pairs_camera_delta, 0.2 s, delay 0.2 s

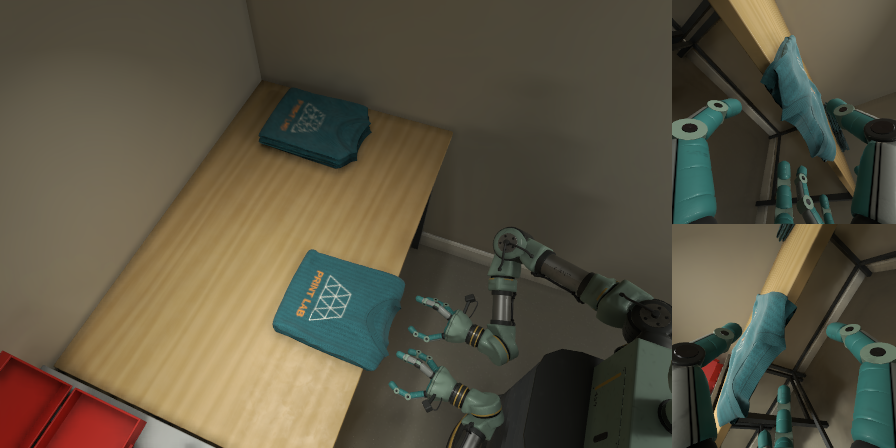R 249 251 1381, -82 -35 46, 17 61 77, 106, tips 0 -61 147, 53 30 147, -53 31 147. L 182 384 1295, -82 -35 46, -17 -61 -77, 106, tips 0 61 146, 53 -31 147, -53 -31 147. Base. Camera 1297, -3 -54 -84

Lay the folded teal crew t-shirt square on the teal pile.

R: position x=-11 y=-1 z=+13 rotation rx=-0.2 ry=-1.2 rz=-2.0 grip=+1 thumb thumb_x=+0 thumb_y=+0 thumb_z=+0 index index_x=+0 index_y=+0 index_z=+0 middle middle_x=+0 middle_y=+0 middle_z=+0 | L: position x=-11 y=-1 z=+13 rotation rx=+0.3 ry=-0.9 rz=-2.1 grip=+1 thumb thumb_x=+0 thumb_y=+0 thumb_z=+0 index index_x=+0 index_y=+0 index_z=+0 middle middle_x=+0 middle_y=+0 middle_z=+0 | base forward=+0 left=+0 turn_left=+0.0
